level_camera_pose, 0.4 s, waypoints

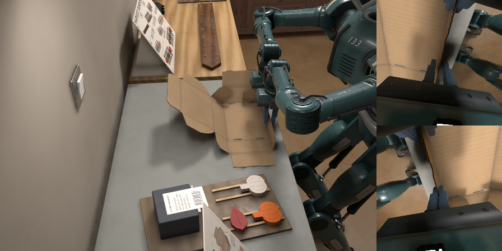R 243 880 1241, -4 100 0, -100 -4 -1, 3. L 247 881 1128, -6 100 0, 100 6 1, 18. Base. Camera 927, -3 62 78, 100 5 0
R561720560496600500400496499003 L562720532494600500600506501018 B500500500

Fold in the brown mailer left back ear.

R561720560496600500400496499000 L562718532494600501600506501022
